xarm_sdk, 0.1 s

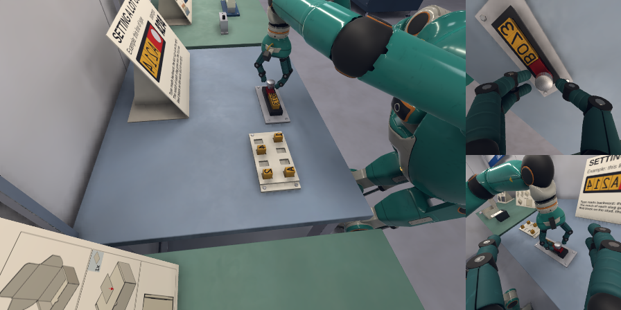R 454 -217 230, 41 88 -23, 85 -46 -23, 126, tips 0 -75 146, 12 74 147, -12 74 147. L 528 -101 67, -1 -1 -100, 93 -37 0, 36, tips 0 27 145, 12 -26 147, -12 -26 147. Base. Camera 545 587 495, 10 -63 -77, -99 -16 0
right.set_servo_cartesian([454.1, -217.3, 230.0, -134.8, -70.7, 18.0])
right.set_gripper_position(850)
right.move_thumb(0.0, -74.9, 145.6)
right.move_index(11.5, 73.6, 146.7)
right.move_middle(-11.5, 73.6, 146.7)
left.set_servo_cartesian([528.5, -100.9, 67.4, -179.9, 0.8, 68.2])
left.set_gripper_position(241)
left.move_thumb(0.0, 26.9, 145.0)
left.move_index(11.5, -26.1, 146.6)
left.move_middle(-11.5, -25.8, 146.5)
base.move(0.0, 0.0, 0.0)

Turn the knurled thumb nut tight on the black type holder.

right.set_servo_cartesian([454.1, -217.4, 230.0, -134.8, -70.7, 18.0])
left.set_servo_cartesian([528.6, -100.9, 67.4, -179.9, 0.8, 93.7])
left.set_gripper_position(245)
left.move_thumb(0.0, 27.2, 145.1)
left.move_index(11.5, -26.4, 146.7)
left.move_middle(-11.5, -26.4, 146.7)
base.move(-0.3, 0.2, 0.0)
